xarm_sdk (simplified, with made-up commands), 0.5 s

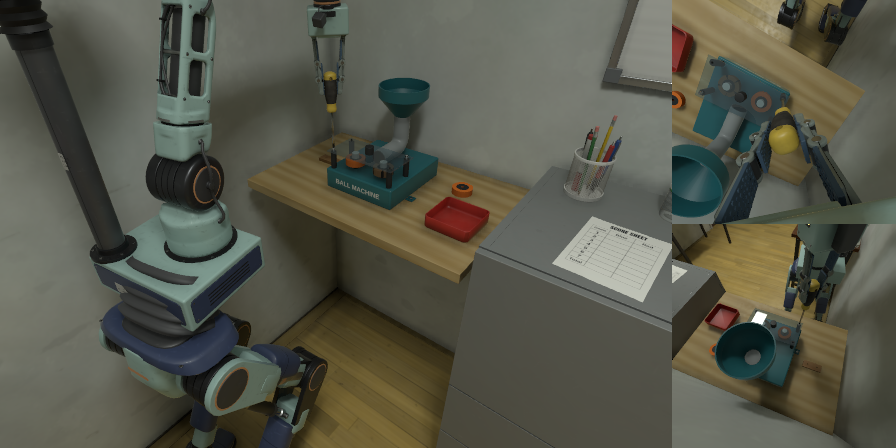R 495 -45 1090, 0 -1 -100, -55 84 -1, 32. Base. Camera -452 -622 1425, 70 43 -57, 50 -86 -2
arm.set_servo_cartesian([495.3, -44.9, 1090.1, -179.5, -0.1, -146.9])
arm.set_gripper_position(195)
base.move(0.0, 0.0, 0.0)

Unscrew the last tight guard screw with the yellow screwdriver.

arm.set_servo_cartesian([490.0, -44.1, 1087.1, -179.8, -0.2, -98.8])
arm.set_gripper_position(142)
